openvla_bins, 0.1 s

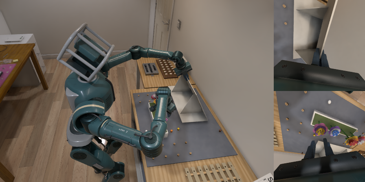R 182 137 1078, 20 61 77, -67 -49 56, 27. L 363 -90 1279, 48 64 60, 87 -43 -24, 3. Base. Camera 1000, 2 -77 -64

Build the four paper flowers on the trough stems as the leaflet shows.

130 127 128 128 117 120 62 129 133 124 127 126 125 0 128 128 128
